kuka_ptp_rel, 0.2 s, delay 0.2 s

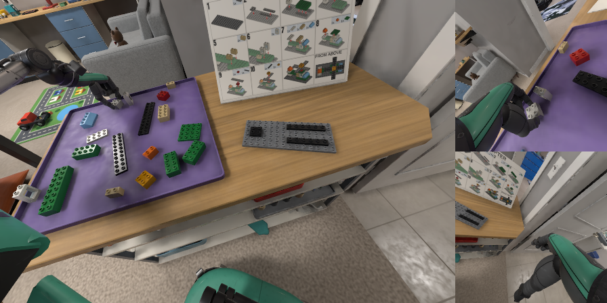R joints 92 86 -16 131 -80 106 -136, 390 -302 278, 0 0 -100, 100 -1 0, 96, tips 15 -12 123, 21 106 124, 4 106 125, -13 107 122, -28 104 102. L joints 84 88 -64 71 97 -53 -12, 556 642 26, 0 0 -100, -99 -15 0, 13, tips 15 -27 124, 15 -67 125, 7 -44 67, -10 -40 59, -21 -39 54. Torso joints 88. Base. Camera 233 33 348, 53 30 -79, 34 -93 -13

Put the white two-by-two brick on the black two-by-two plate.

R: PTP_REL {A1 0.02, A2 -0.07, A3 -0.02, A4 -0.01, A5 -0.05, A6 0.05, A7 0.02}
L: PTP_REL {A1 1.90, A2 -0.08, A3 2.43, A4 0.59, A5 -1.37, A6 -4.14, A7 0.05}
L: GRIP(0.0)
L: SET_middle({middle_x 0.1, middle_y -1.0, middle_z -1.5})
L: SET_little({little_x -0.4, little_y -0.8, little_z -1.8})
